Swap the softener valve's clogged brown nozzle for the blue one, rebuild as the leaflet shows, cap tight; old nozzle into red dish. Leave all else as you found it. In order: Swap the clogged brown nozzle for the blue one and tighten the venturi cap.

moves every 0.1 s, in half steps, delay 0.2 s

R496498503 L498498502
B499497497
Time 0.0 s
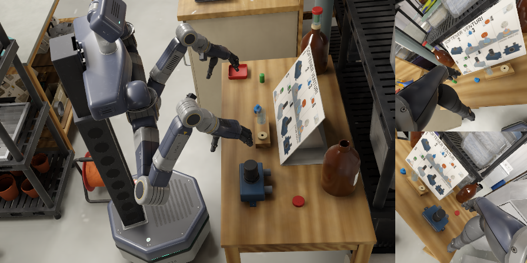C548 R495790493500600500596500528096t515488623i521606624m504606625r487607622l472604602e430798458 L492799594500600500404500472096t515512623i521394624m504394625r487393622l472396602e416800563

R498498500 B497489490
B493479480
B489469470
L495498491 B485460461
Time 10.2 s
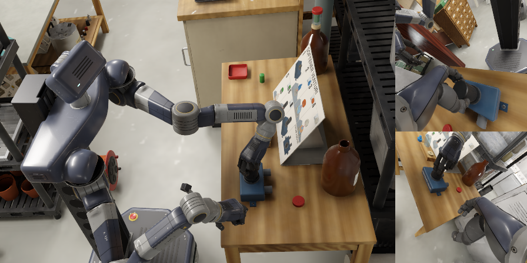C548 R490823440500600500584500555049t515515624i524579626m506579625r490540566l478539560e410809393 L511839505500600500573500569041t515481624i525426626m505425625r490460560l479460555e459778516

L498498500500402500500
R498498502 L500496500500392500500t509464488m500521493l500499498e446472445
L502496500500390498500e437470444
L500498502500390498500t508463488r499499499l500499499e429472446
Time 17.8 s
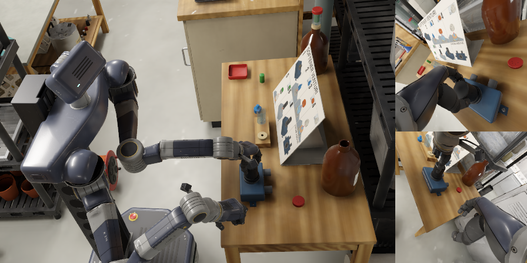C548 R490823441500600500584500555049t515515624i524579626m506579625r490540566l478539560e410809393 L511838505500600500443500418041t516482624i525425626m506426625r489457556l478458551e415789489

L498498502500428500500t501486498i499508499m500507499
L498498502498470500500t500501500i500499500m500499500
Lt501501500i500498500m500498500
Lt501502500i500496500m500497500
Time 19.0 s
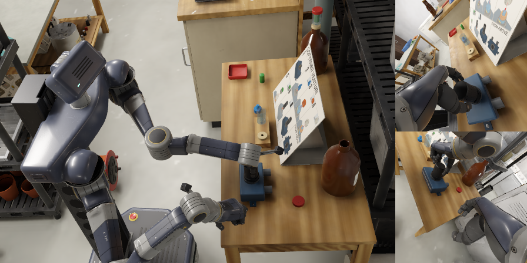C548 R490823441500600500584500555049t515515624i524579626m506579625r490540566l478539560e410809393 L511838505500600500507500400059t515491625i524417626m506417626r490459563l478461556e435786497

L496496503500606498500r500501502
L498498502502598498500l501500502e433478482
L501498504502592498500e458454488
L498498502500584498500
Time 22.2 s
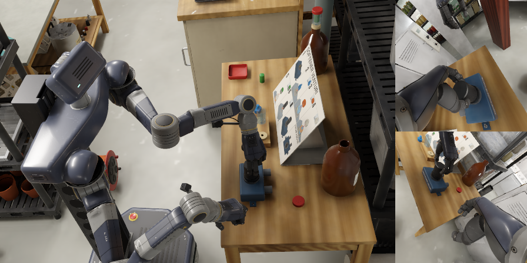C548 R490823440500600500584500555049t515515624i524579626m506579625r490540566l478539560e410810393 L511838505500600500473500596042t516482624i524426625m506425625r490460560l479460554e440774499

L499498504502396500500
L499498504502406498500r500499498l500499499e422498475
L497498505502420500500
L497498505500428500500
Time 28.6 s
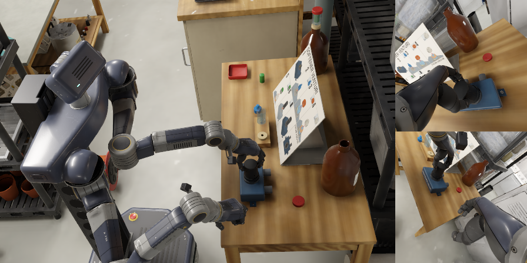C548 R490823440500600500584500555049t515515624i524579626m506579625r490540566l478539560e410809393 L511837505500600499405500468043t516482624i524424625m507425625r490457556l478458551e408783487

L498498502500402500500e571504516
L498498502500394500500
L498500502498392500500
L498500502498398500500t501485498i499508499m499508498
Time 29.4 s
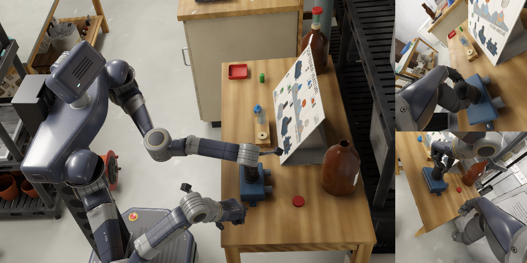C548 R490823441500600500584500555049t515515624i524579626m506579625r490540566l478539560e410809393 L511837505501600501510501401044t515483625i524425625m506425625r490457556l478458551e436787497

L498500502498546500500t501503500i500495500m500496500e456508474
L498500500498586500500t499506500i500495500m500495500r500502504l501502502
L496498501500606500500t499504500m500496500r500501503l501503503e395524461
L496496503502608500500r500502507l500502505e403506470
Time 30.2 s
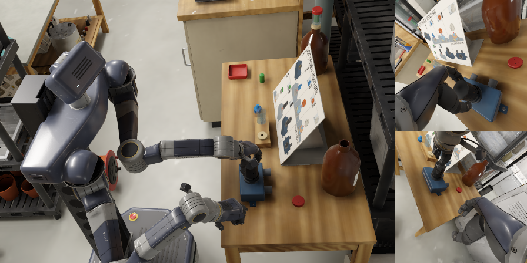C548 R490823440500600500584500555049t515515624i524579626m506579625r490540566l478539560e410810393 L510837505499600499429499430058t516490625i524417625m507417625r490459562l478461556e412790488

L496498503502574498500
L499498504500574498500r500501501l500500502e518474501
L499500504500574500500r500501501
L499500504500574498500
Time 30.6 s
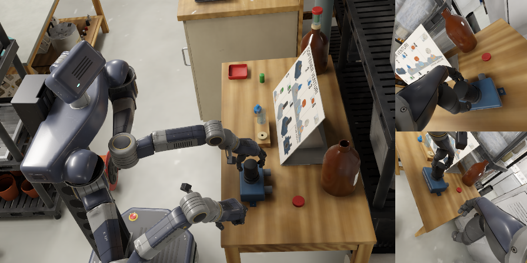C548 R490823441500600500584500555049t515515624i524579626m506579625r490540566l478539560e410810393 L511837505499600500401499483058t516490625i524417625m507417625r490459565l479461558e409779487

L498498502500582498500r500500501e563480517
L498498502500592500500
L498498502500600500500e590490533
L498500502500606500500
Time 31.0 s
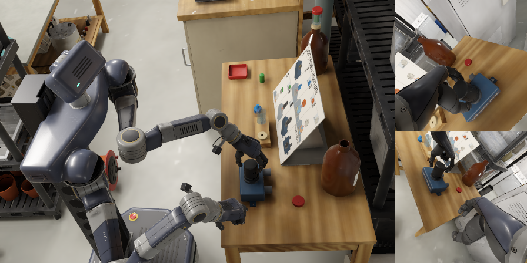C548 R490823441500600500584500555049t515515624i524579626m506579625r490540566l478539560e410809394 L511837505500600500408500539058t516490625i524417625m507417625r490460566l478461560e418775489

L498498502498608500500e599506552
L497500505500610500500
L497500505500610502500t499495500i500505500m500505500e586516562
L496500503500610502500
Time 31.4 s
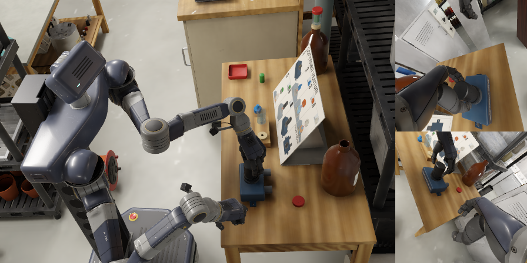C548 R490823441500600500584500555049t515515624i524579626m506579625r490540566l478539560e410809393 L511837505501600500461500592058t516490625i524417625m507417625r490460566l478461560e437775497

L496500503500608502500i500505500m500505500
L497502505500608502500t500496500i500505500m500505500e558518566
L497500505500582502500t500496500i500505500m500505500
L497496505500540500500t500496500i500505500m500505500
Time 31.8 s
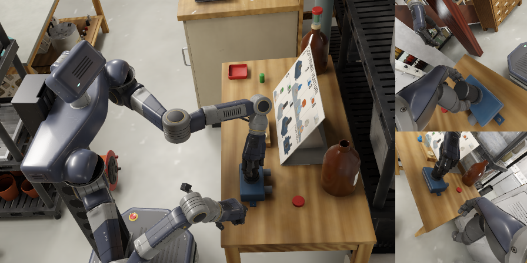C548 R490823441500600500584500555049t515515624i524579626m506579625r490540566l478539560e410809393 L511837505501600500542500591049t515486625i524422625m507422626r490460566l478461560e453779510

Lt500496499i499502500m500502499
Lt501488498i499505499m500506498r500500498l501500498
L498498502500474500500t502481496i499508498m500509497r500500497
L498498502498432500500t502480496i499509498m500510497l501500497
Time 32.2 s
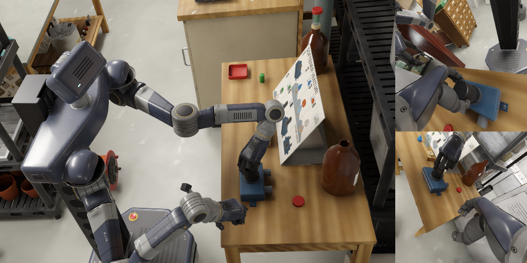C548 R490823440500600500584500555049t515515624i524579626m506579625r490540566l478539560e410810393 L511837505500600500573500568045t515485625i524425626m506425626r490460566l478461560e458780516

L498498502498402498500t502479496i499511498m499512497r500500497
L498496500500394498500t502480496r500500497l501500497e445480443
L498496500500394500500r500500497
L498498502500394500500r500500497l500500498e429476446
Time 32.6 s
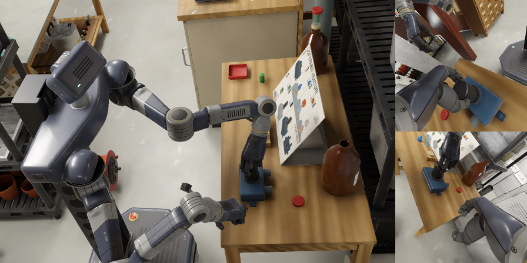C548 R490823441500600500584500555049t515515624i524579626m506579625r490540566l478539560e410810393 L511837505500600499537500593043t515482624i524425625m507425625r490460563l479461557e452779509

L498498502500394500500r500500497l500500498
L498498502500394500500e414492450
L499498504502394500500r499499498l500499498
L499498504502396500500e405502461
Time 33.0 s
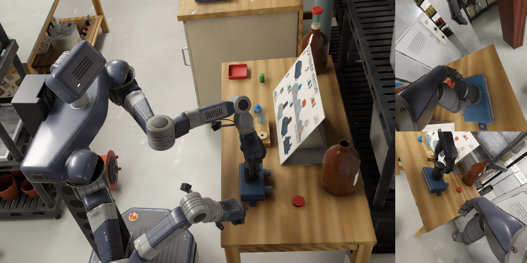C548 R490823440500600500584500555049t515515624i524579626m506579625r490540566l478539560e410810393 L511837505500600499459500591042t515483624i524426625m506425625r491460559l479461554e437774497

L499496504500404500500e419494473
L497498505500418500500r500499499l500499499e437494483
L497498505502428500500
L498496502502432500500e462540489
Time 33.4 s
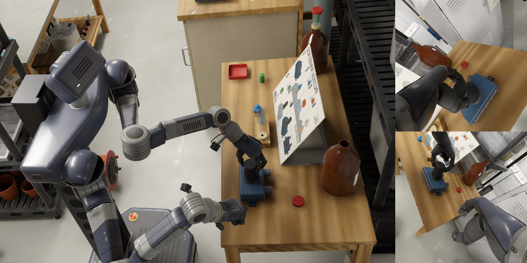C548 R490823440500600500584500555049t515515624i524579626m506579625r490540566l478539560e410810393 L511837505500600499407500536042t515482624i524426625m506425626r490459557l479460552e418774489

L498496502502430500500t501480496r500499499l500499499
L496498503502430500500
L498496502502426500500e503572506
L498496502500416502500e526584514
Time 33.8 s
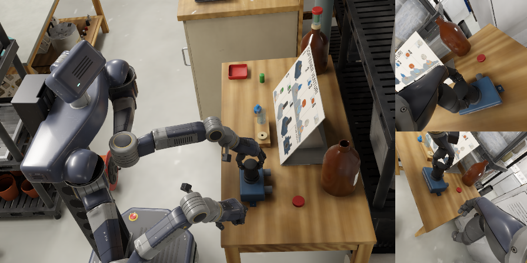C548 R490823441500600500584500555049t515515624i524579626m506579625r490540566l478539560e410809394 L511837505500600499401500484042t515482624i524425625m506425626r490458556l478459551e409780487

L496498503500408500500
L496500503500400500500
L498500502498402500500
L501494504498438500500
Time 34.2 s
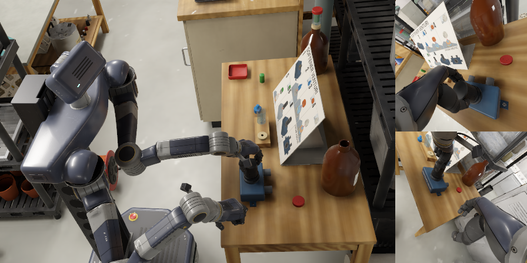C548 R490823441500600500584500555049t515515624i524579626m506579625r490540566l478539560e410810393 L511837505501600500429500430042t515482624i524426625m506425626r490458556l478458551e412794489

L499490504498478500500
L496492503
hold
L498498500500500502500
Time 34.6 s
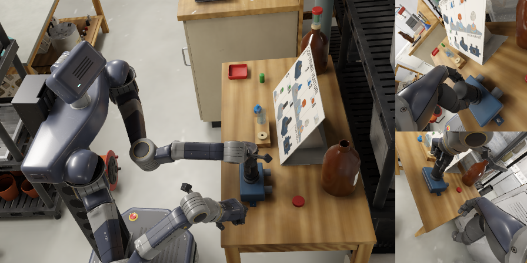C548 R490823441500600500584500555049t515515624i524579626m506579625r490540566l478539560e410810393 L511836506501600500469500405042t515482624i524426625m506425626r490458556l478458551e423793492

hold
hold
L498490502500506498500e497490496
L498476502500512498500t500481496m501511496r500499500
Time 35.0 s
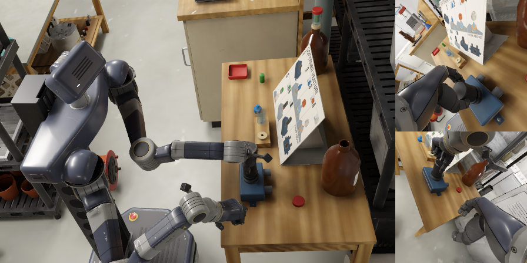C548 R490823440500600500584500555049t515515624i524579626m506579625r490540566l478539560e410810393 L511836505500600500469500405042t515482624i524427625m506425626r490458556l478458551e424793492

L496460503500520500500
L499446504500528500500
L499434504500534500500t500482497i499508499m500510497
L497432508500536500500e476466489
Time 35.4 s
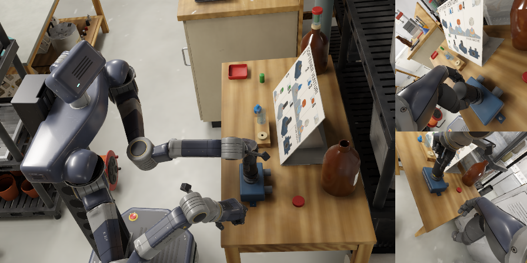C548 R490823440500600500584500555049t515515624i524579626m506579625r490540566l478539560e410809393 L511831505500600500461500408042t515483624i524427625m507425625r490457556l478458551e421790491

L492442525500538500500t501482497
L489458546500538500500
L484480571500536500500
R499498504 L480502588500532500500e479488495
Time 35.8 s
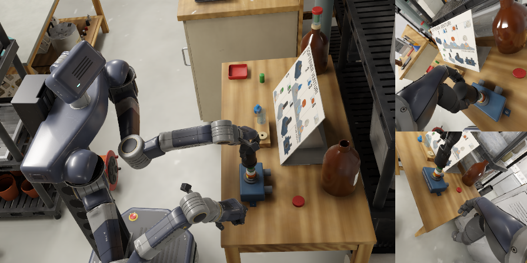C548 R490823440500600500584500555049t515515624i524579626m506579625r490540566l478539560e410810393 L510818508500600500437500422042t514483624i524427625m507425625r490457556l478458551e416784489

R502500516 L480520596500528500500e490486497
R507500531500502500500 L480530596500524500500e502488500
R516502554500506500500 L480536598502520500500e514490502
R523502577500506500500 L480538596502520500500
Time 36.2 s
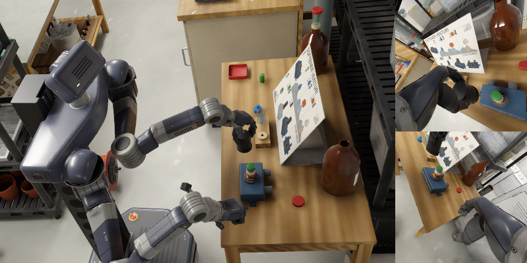C548 R490823443500600500584500555049t515515624i524579626m506579625r490540566l478539560e412809394 L506818527500600499419500441042t514483624i524427625m507425625r490457556l478458551e412780488

R528500595500508500500e561488530 L480538596500520500500
R529502603500508498500e566482537 L480540596500520498500t503482497
R529504605500508498500e569482545 L479544592502518498500
R529504605500510500500e572484552 L478548586502516500500e566520525
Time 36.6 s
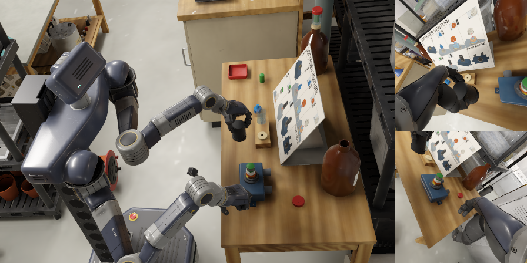C548 R495824457499600500586500551049t515515624i524579626m506579625r490540566l478539560e421808398 L503826545500600499412499453042t514483624i524427625m507425625r490457556l478458551e417777489

R529502603500510500500e571484560 L482556573500514500500
R529504603500508498500e566484565 L488564558500510500500
R529506599500508498500e560484568 L492568540
R526506593500508498500e553486569 L493566523
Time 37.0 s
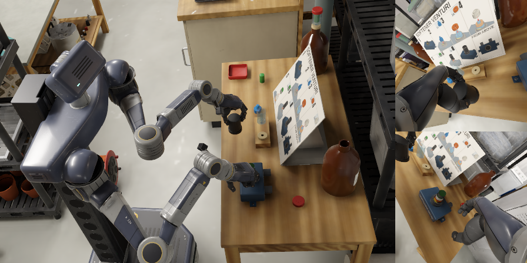C548 R502825479499600500589501545049t515515624i524579626m506579625r490540566l478539560e437804409 L499837564500600500407500463042t515483624i524427625m507425625r490457556l478458551e431780494

R522510580500508498500e542490565 L496554511
R517512564502508498500e530492552 L497536505
R512510543502506498500e517500536 L498520500
R505506523 L498510498
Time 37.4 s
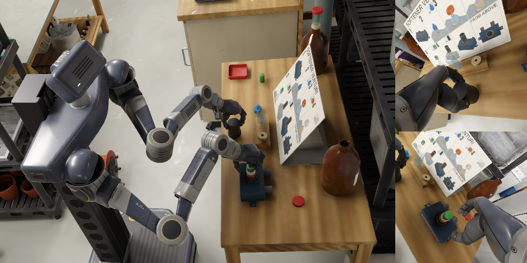C548 R509827499500600499592501539049t515515624i524579626m506579625r490540566l478539560e448800424 L498851570500600500406500465042t515483624i524427625m507425625r490457556l478458551e436789497

R499504508500502500500
R498500502
hold
hold
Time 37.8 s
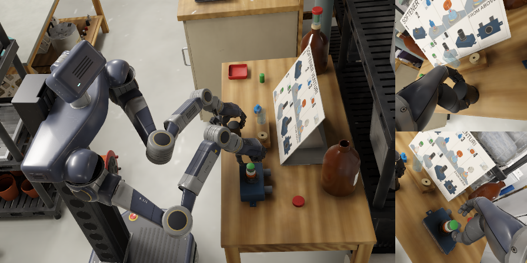C548 R511829506500600500593500536049t515515624i524579626m506579625r490540566l478539560e451800429 L498854570500600500406500465042t515483624i524427625m507425625r490457556l478458551e435792497

hold
hold
R498498498
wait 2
R498500500
